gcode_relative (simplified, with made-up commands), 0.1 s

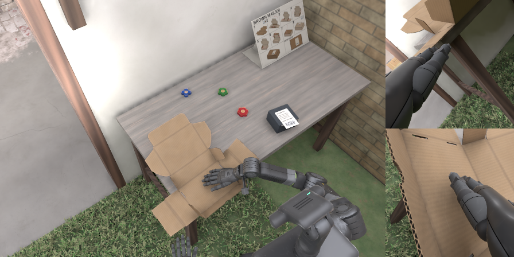R 475 -22 772, 0 -1 -100, 61 79 -1, 30, tips 56 104 74, 27 143 97, 5 153 102, -18 145 97, -40 123 85. L 280 291 718, 40 -17 -90, -83 36 -43, 30, tips 56 -104 75, 27 -144 97, 4 -154 102, -18 -145 97, -40 -123 85. Base. Camera -30 385 2153, 52 -26 -81, -48 -87 -3

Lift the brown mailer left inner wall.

T1 G91 G1 X0.0 Y0.0 Z0.0 A0.0 B0.0 C0.0 S14.5
T2 G91 G1 X13.9 Y0.5 Z-9.8 A-0.1 B-0.5 C0.2 S29.8
